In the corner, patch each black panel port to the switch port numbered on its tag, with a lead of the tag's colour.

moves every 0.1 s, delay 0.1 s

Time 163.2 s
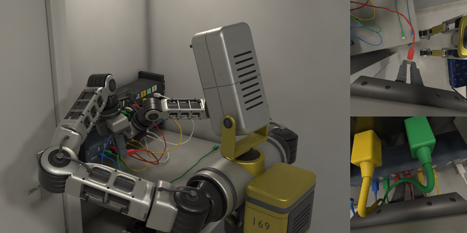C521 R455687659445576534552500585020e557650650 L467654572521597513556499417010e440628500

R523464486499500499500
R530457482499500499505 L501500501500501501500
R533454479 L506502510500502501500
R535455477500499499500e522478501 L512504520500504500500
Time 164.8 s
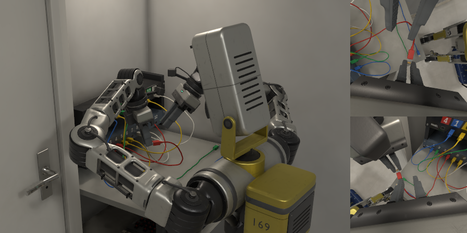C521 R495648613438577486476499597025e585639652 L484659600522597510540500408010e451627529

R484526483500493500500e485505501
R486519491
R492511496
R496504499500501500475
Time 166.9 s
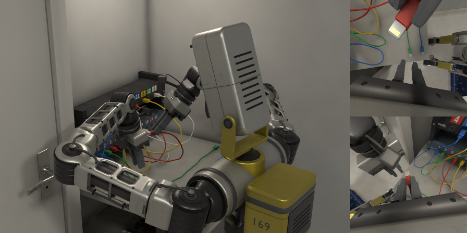C521 R487652610437577488481500598013e578639652 L477676593518597516565500424018e443634519

R476494521500529500500 L504541492500480499500
R476495521500528500500 L503531493500485499500
R474495522501528500500 L502518496500491500500
R472497524501529501500e468483488 L501508498500496500500
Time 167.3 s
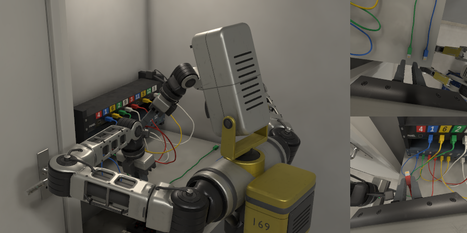C521 R477650618437577511518500598013e567632650 L479691590514597519581500442018e440640514

R468501525500524501500
R462509527500516500500
R460516527500509500500
R461518526
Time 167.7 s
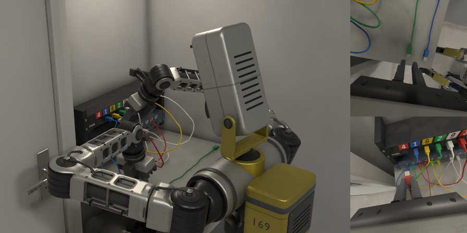C521 R461652630446577533551500586013e554628645 L479693590513597520584500445018e440640514

R467515521
R475509515
R484504509e493500496
hold
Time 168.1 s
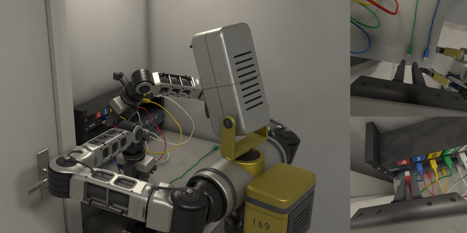C521 R449656637446577534553500585013e545632642 L479693590513597520583500445018e440640514

R499500501
hold
R500500500
hold
hold
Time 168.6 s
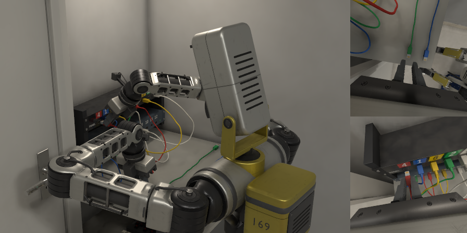C521 R448657638445577534552500585013e544632642 L479693590513597520583500445018e440640514

hold
hold
R498500501
R495500503501500501500
R493500504
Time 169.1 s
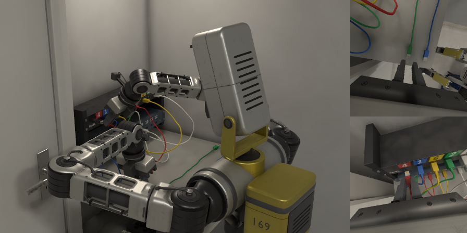C521 R447657638445577534552500585013e544632641 L479693590513597520583500445018e440640514

R493500504
R493500504500500501500
R492499505
R493499505
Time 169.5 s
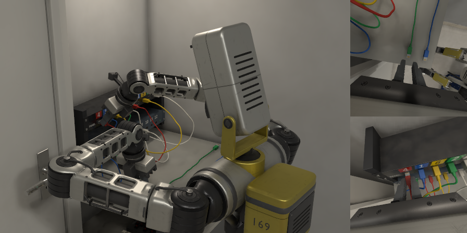C521 R444657640445576534552500585013e542632640 L479693590513597520583500445018e440640514

R494499504
R494499504
R493499505
R492499505
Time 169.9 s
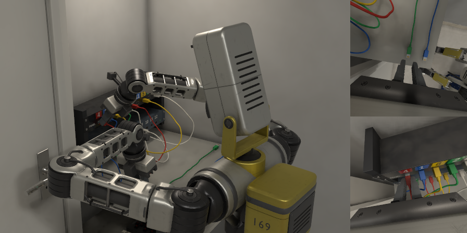C521 R444657640446577534552500585013e541632640 L479693590513597520583500445018e440640514

R492499505
R492499506
R492499506
R492499506
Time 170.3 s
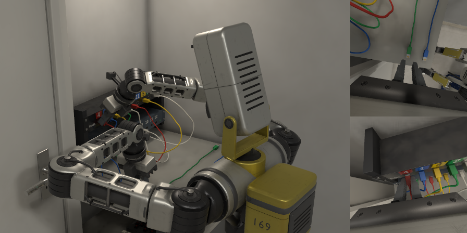C521 R443657640446577533552500585013e540632639 L479693590513597520583500445018e440640514

R492499506
hold
R492499505
hold
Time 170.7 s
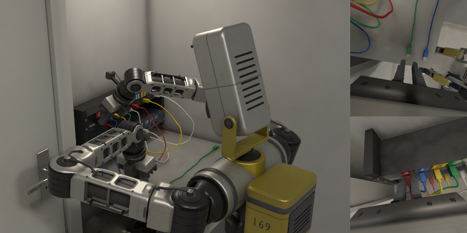C521 R443657641446577533552500585013e540632639 L479693590513597520583500445018e440640514

hold
R492499506
hold
R496499503
R500499500502500503510
R501499500502500503507
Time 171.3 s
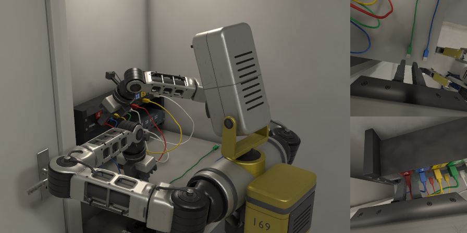C521 R443657641446577533552500585013e540632639 L479693590513597520583500445018e440640514

R501500500501500502500
L500500500
R501498499
R508489494
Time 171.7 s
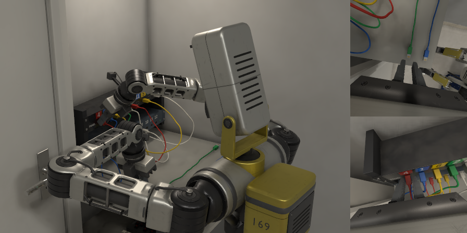C521 R443657641444576534552500585020e541633640 L479693590513597520583500445018e440640514

R519479490499500499500
R534473489499503499500
R547474494499508499500
R556486506500515499500e535488511
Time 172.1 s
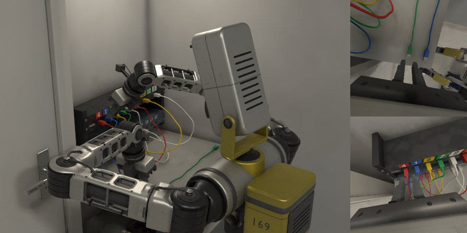C521 R454648637446576536555500583020e546629642 L479693590513597520583500445018e440640514

R561500518500521499500e539495513
R562508525499523499500e540501513
R563510526499524500500e540504511
R563510526500524500500
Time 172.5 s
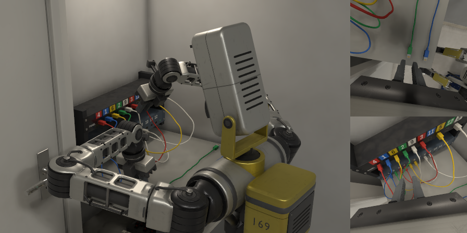C521 R476647643457577547574500567020e562627647 L479693590513597520583500445018e440640514

R563510527500524499500
R563510527500525499500
R562512527500525499500e541502500
R559517529500525499500e540503498
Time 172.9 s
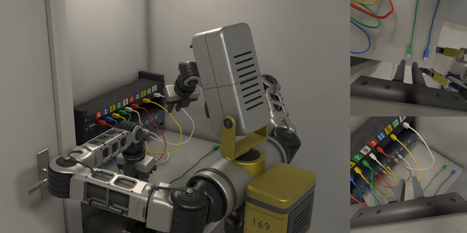C521 R505652656478576561594500534020e579630651 L479693590513597520583500445018e440640514

R554524531499526500500
R546535533499526500500
R538542534500526499500
R530547534500524499500
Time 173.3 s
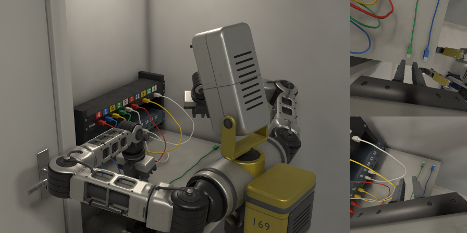C521 R527664670502577564600501497020e594635650 L479693590513597520583500445018e440640514

R524549533500523500500
R521550533500522500500e499514502
R519548531500521500500e496511502
R516539525500517500500e494509502
